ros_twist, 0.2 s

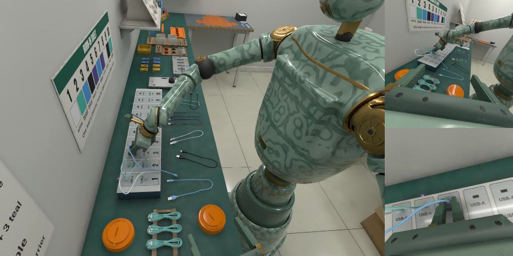R 637 -98 66, 53 -3 -84, -5 -100 0, 14. L 408 312 227, 22 -95 -21, -97 -23 -1, 110. Base. Camera 532 495 717, -17 -73 -66, -99 15 9

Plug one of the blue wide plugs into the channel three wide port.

right_twist: {linear: {x: 0.000, y: 0.000, z: 0.000}, angular: {x: 0.00, y: 0.01, z: 0.00}}
right_gripper: {position: 0.024}
left_twist: {linear: {x: 0.000, y: 0.000, z: 0.000}, angular: {x: 0.00, y: 0.00, z: 0.00}}
left_gripper: {position: 0.110}
cmd_vel: {linear: {x: 0.000, y: 0.000}, angular: {z: 0.00}}
